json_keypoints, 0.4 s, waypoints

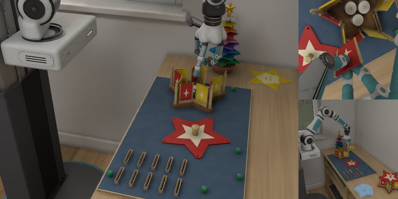R 607 158 975, 0 6 -100, 100 3 0, 3, tips 0 -10 147, 102 -33 138, 6 7 147, -6 7 147, -106 -34 136. Base. Camera 691 -1012 1561, -21 81 -54, 97 25 0
{"arm": {"points": [606.6, 151.4, 1094.3, 595.1, 158.0, 974.5, 618.2, 158.8, 974.6], "thumb": [0.0, -10.1, 146.8], "index": [102.3, -32.9, 137.8], "middle": [6.4, 6.8, 147.1], "ring": [-6.3, 6.8, 147.2], "little": [-105.7, -34.1, 135.7]}, "base": [0.0, 0.0, 0.000]}

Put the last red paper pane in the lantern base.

{"arm": {"points": [614.0, 188.1, 1093.9, 605.6, 192.4, 973.8, 623.2, 201.8, 974.6], "thumb": [0.0, -6.1, 144.8], "index": [102.0, -32.7, 138.0], "middle": [2.6, 3.1, 144.4], "ring": [-2.4, 3.2, 144.5], "little": [-106.6, -34.3, 134.9]}, "base": [0.1, 0.0, 0.000]}
